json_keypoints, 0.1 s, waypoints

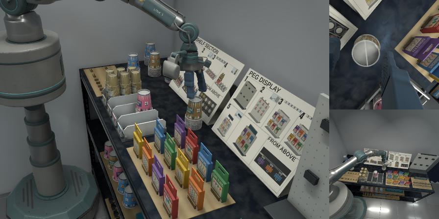R 615 -527 159, -1 -24 -97, -90 -43 12, 70. Base. Camera 80 -1509 746, 34 79 -51, 92 -38 2
{"arm": {"points": [616.6, -498.7, 275.4, 655.4, -507.9, 153.6, 574.8, -546.7, 164.1]}, "base": [0.0, 0.0, 0.000]}

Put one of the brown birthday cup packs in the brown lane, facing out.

{"arm": {"points": [617.3, -498.4, 275.4, 655.6, -508.2, 153.5, 574.9, -546.6, 164.5]}, "base": [0.2, 0.6, 0.000]}
